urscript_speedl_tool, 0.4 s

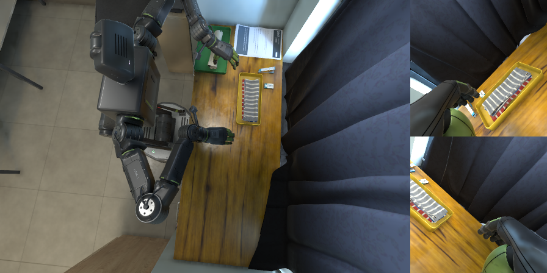R 65 937 193, 13 99 3, 99 -14 7, 90, tips 14 -5 124, 21 100 126, 4 99 125, -13 100 122, -27 96 107. L 97 932 555, 15 99 -2, -94 15 31, 89, tips 15 5 124, 21 -99 125, 4 -99 126, -13 -99 122, -27 -97 106. Base. Camera 1922, 0 98 20, 100 0 0

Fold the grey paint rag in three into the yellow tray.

speedl(in_tool([-0.079, -0.060, -0.058, 0.00, -0.03, 0.00]), a=5) # right
rq_move(0) # right
set_thumb([0.000, -0.014, -0.003]) # right
set_index([0.000, 0.014, -0.003]) # right
set_middle([0.000, 0.016, 0.000]) # right
set_ring([0.000, 0.018, 0.000]) # right
set_little([-0.001, 0.015, -0.009]) # right
speedl(in_tool([0.025, 0.044, -0.060, -0.01, 0.03, 0.02]), a=5) # left
rq_move(0) # left
set_thumb([0.000, 0.014, -0.003]) # left
set_index([0.000, -0.015, -0.002]) # left
set_middle([0.000, -0.016, 0.000]) # left
set_ring([0.000, -0.017, 0.000]) # left
set_little([-0.001, -0.015, -0.007]) # left
set_base([0.000, 0.000, 0.000])
